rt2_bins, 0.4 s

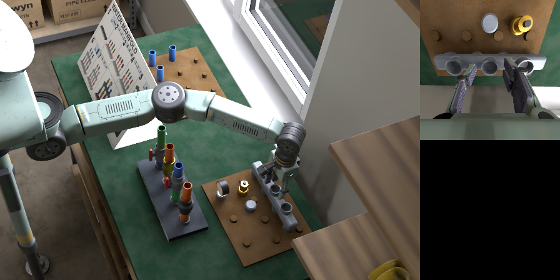R 855 -278 832, 0 0 -100, -2 100 0, 55. Base. Camera 121 -1113 2431, 30 53 -79, 91 -40 8

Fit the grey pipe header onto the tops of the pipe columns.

0 127 128 120 128 128 128 138 128 128 128
